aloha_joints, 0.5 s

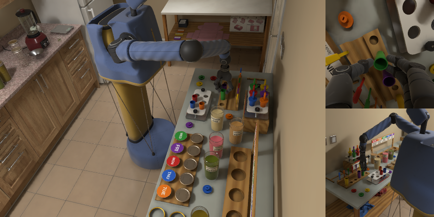R joints 107 9 -116 106 -63 10 18, 663 99 103, 0 0 -100, -98 21 0, 31, tips 0 -27 176, 15 27 178, -15 26 178. Torso joints 698. Base. Camera 1188 -1379 1397, -44 59 -68, 86 50 -11
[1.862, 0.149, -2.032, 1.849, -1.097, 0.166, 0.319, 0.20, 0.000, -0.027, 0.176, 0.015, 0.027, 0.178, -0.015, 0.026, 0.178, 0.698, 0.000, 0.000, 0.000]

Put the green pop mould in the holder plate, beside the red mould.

[1.895, 0.153, -2.024, 1.860, -1.101, 0.195, 0.326, 0.08, 0.000, -0.013, 0.172, 0.015, 0.015, 0.174, -0.015, 0.014, 0.175, 0.698, 0.000, 0.000, 0.000]
